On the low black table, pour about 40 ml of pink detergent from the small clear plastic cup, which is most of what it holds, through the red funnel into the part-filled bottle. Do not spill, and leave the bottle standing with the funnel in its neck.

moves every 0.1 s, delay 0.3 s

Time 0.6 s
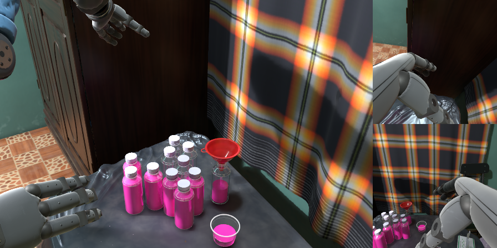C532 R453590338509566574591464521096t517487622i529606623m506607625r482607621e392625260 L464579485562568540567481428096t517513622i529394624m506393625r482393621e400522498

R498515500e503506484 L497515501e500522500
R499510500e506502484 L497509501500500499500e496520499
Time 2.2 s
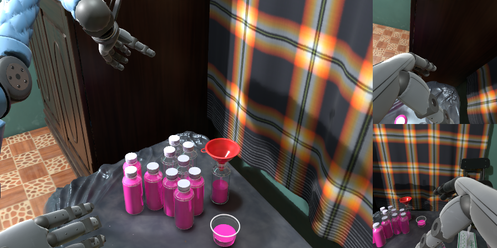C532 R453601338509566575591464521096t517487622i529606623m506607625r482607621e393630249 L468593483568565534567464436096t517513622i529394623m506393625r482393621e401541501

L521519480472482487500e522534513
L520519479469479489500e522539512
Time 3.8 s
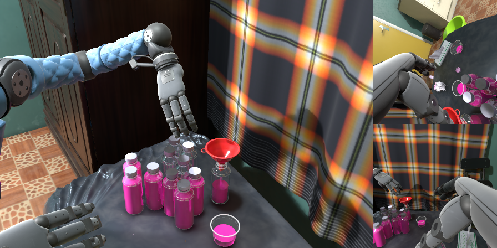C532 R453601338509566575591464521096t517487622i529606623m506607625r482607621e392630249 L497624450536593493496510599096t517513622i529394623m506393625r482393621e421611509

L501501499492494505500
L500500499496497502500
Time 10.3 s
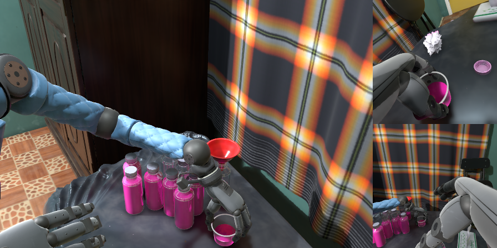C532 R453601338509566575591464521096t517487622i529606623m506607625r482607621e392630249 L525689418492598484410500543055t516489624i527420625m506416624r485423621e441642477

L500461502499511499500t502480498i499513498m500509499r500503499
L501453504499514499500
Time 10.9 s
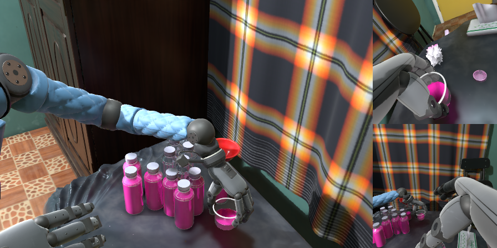C532 R453601338509566575591464521096t517487622i529606623m506607625r482607621e392630249 L525672418491598485417501555053t517489624i526422624m506417624r485424621e445635481

L512456520501514494500
L513465522502513490500
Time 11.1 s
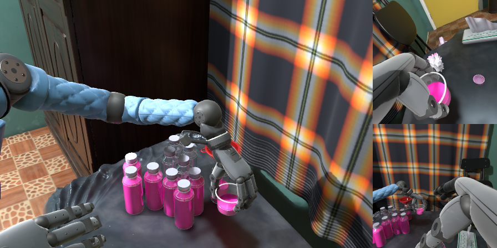C532 R453601338509566575591464521096t517487622i529606623m506607625r482607621e392630249 L526660420489598486424501565053t517489624i526422624m506417625r485424621e449630481

L512473524503511486500
L510480527502510484500
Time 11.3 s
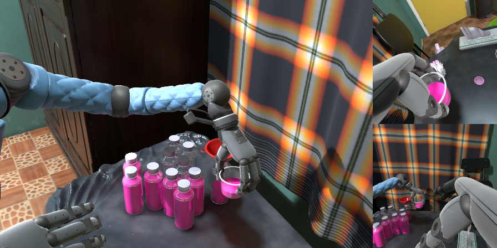C532 R453601338509566575591464521096t517487622i529606623m506607625r482607621e392630249 L529649424489599487432502574053t517489624i526422624m506417625r485424621e453625481

L508485529501510484500
L505492530501509485500
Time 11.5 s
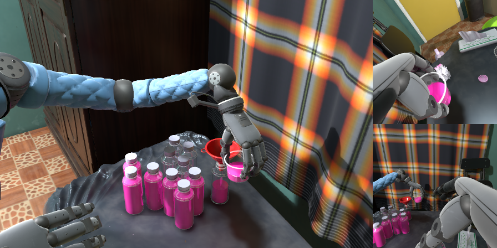C532 R453601338509566575591464521096t517487622i529606623m506607625r482607621e392630249 L532642429495599489441506580053t517489624i526422624m506417625r485424621e455621481

L503496531500509485500
L500499529500508487500
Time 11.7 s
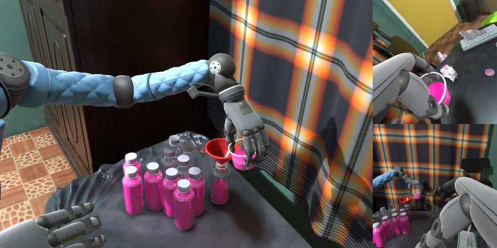C532 R453601338509566575591464521096t517487622i529606623m506607625r482607621e392630249 L535637435507599491448511585053t517489624i526422624m506417625r485424621e454619484

L498500525499507490500
L497501520499506493500t501479497
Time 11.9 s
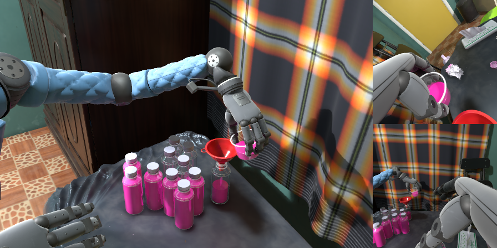C532 R453601338509566575591464521096t517487622i529606623m506607625r482607621e392630249 L537635441518598490456517588053t517489624i526422624m506417625r485424621e452619487

L497502515500504495500
L497500508500502497500
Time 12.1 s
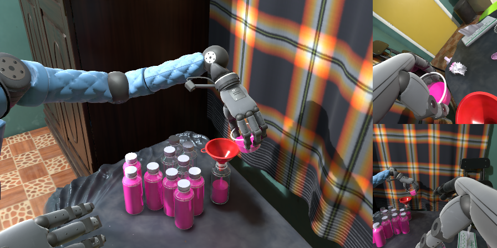C532 R453601338509566575591464521096t517487622i529606623m506607625r482607621e392630249 L537635448527596489464521591053t517489624i526422624m506417625r485424621e448619490

hold
hold
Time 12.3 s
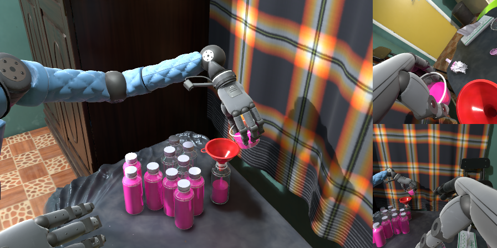C532 R453601338509566575591464521096t517487622i529606623m506607625r482607621e392630249 L537636453532594486470524592053t517489624i526422624m506417625r485424621e446619491

hold
hold
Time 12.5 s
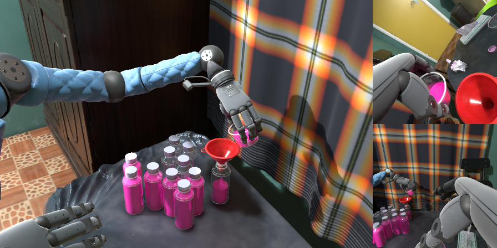C532 R453601338509566575591464521096t517487622i529606623m506607625r482607621e392630249 L537636455534593486472525593053t517489624i526422624m506417625r485424621e445620492

hold
hold
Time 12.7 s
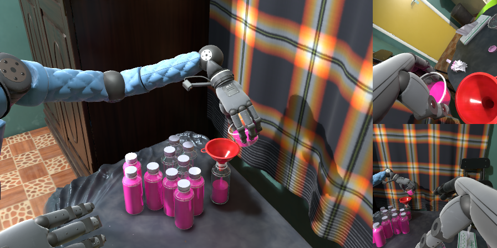C532 R453601338509566575591464521096t517487622i529606623m506607625r482607621e392630249 L537636455534593486472525593053t517489623i526422624m506417625r485424621e445620492

hold
hold
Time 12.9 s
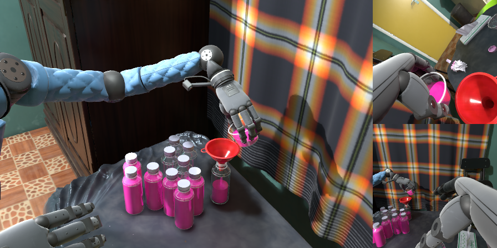C532 R453601338509566575591464521096t517487622i529606623m506607625r482607621e392630249 L537636455534593486472525593053t517489623i526422624m506417625r485424621e445620492

hold
L498499499500502496500
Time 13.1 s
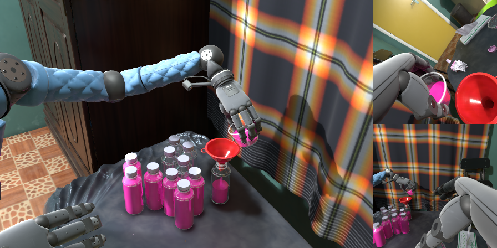C532 R453601338509566575591464521096t517487622i529606623m506607625r482607621e392630249 L537636455534593486472525593053t517489623i526422624m506417625r485424621e445620492

L496500499500503492500
L495501499500502490500
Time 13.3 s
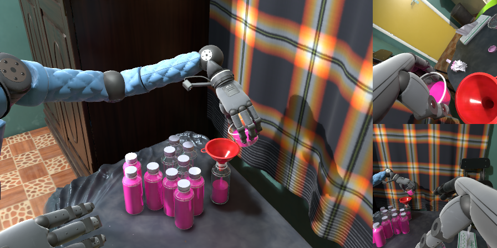C532 R453601338509566575591464521096t517487622i529606623m506607625r482607621e392630249 L537636455534593486472525593053t517489623i526422624m506417625r485424621e445620492

L495501498500502489500
L495500498499503489500
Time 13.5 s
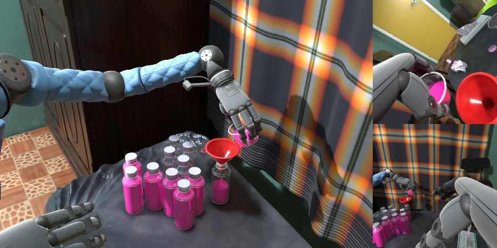C532 R453601338509566575591464521096t517487622i529606623m506607625r482607621e392630249 L537636455536592485474525593053t517489623i526422624m506417625r485424621e444620492

L495500499499504489500
L496500499498505490500
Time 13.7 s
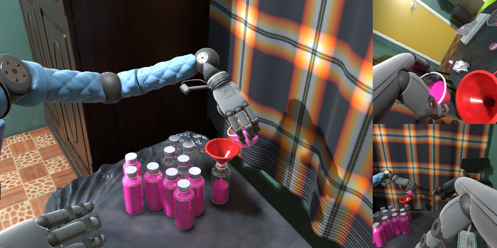C532 R453601338509566575591464521096t517487622i529606623m506607625r482607621e392630249 L536637454543589485477527594053t517489623i526422624m506417625r485424621e442622494

L496500498498505491500e494508500
L496500499498504491500
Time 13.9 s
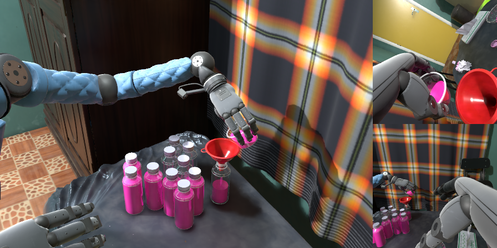C532 R453601338509566575591464521096t517487622i529606623m506607625r482607621e392630249 L536637454550585483482529594053t517489623i526422624m506417625r485424621e439624495

L496500500498504491500
L497500499498504492500
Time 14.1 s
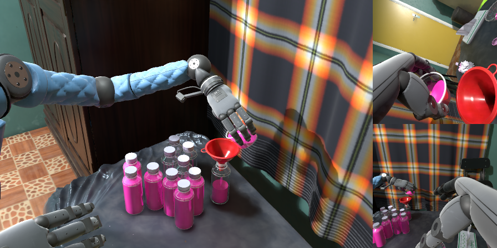C532 R453601338509566575591464521096t517487622i529606623m506607625r482607621e392630249 L535637454556581480488532594053t517489623i526422624m506417625r485424621e436626495

L497500499497504493500
L497500499497504493500
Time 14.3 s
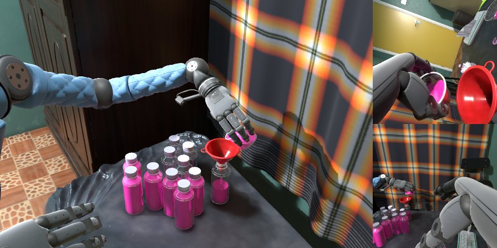C532 R453601338509566575591464521096t517487622i529606623m506607625r482607621e393630249 L535638453560576477493534594053t517489623i526422624m506417625r485424621e434628496

L496501499498504494500
L496500500498504493500
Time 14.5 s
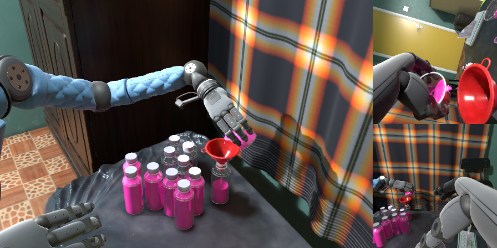C532 R453601338509566575591464521096t517487622i529606623m506607625r482607621e393630249 L534638453564572474498536593053t517489623i526422624m506417625r485424621e433630495

L497500501497503493500
L497501500497503493500
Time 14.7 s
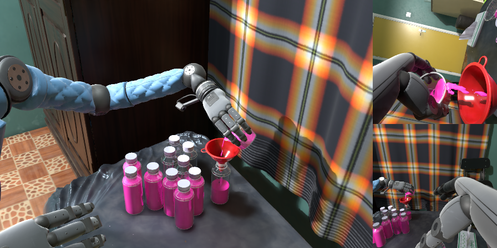C532 R453601338509566575591464521096t517487622i529606623m506607625r482607621e393630249 L534638453567568470503538592053t517489623i526422624m506417625r485424621e432632494

L497500499498504493500
L496500500497504494500
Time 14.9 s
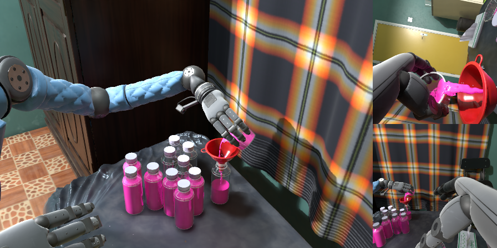C532 R453601338509566575591464521096t517487622i529606623m506607625r482607621e393630249 L533638453570564467508539592053t517489623i526422624m506417625r485424621e432634493

L496500500497503494500
L497500500498503494500
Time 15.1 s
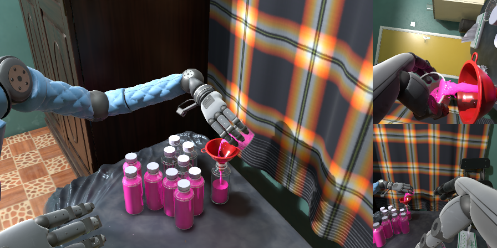C532 R453601338509566575591464521096t517487622i529606623m506607625r482607621e393630249 L533639453572559464512541590053t517489623i526422624m506417625r485424621e431636491

L498500500498503495500
L498500499498502497500
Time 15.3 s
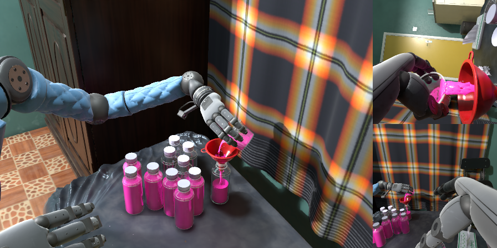C532 R453601338509566575591464521096t517487622i529606623m506607625r482607621e393630249 L532639453574555460517542589053t517489623i526422624m506417625r485424621e431638490

L498499500499501498500
L498499500499501498500
